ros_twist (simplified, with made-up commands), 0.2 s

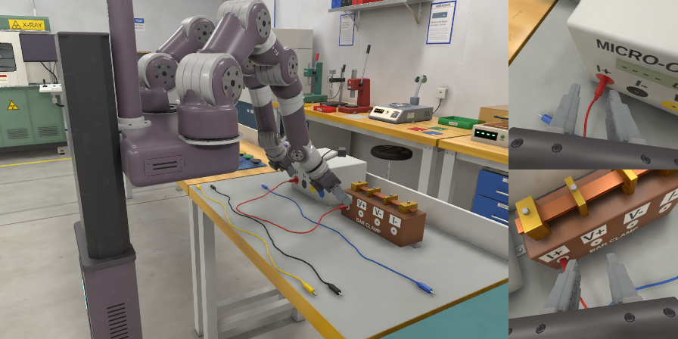R 549 -52 92, 63 -21 -74, -33 -95 0, 36. L 559 283 90, 60 39 -70, 29 -92 -26, 36. Base. Camera -217 -887 526, 45 84 -30, 88 -47 0

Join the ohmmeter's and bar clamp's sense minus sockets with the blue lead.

right_twist: {linear: {x: -0.044, y: -0.160, z: 0.020}, angular: {x: 0.02, y: -0.01, z: -0.70}}
right_gripper: {position: 0.036}
left_twist: {linear: {x: -0.040, y: 0.003, z: 0.021}, angular: {x: -0.16, y: -0.12, z: 0.65}}
left_gripper: {position: 0.036}
cmd_vel: {linear: {x: 0.000, y: 0.000}, angular: {z: 0.00}}
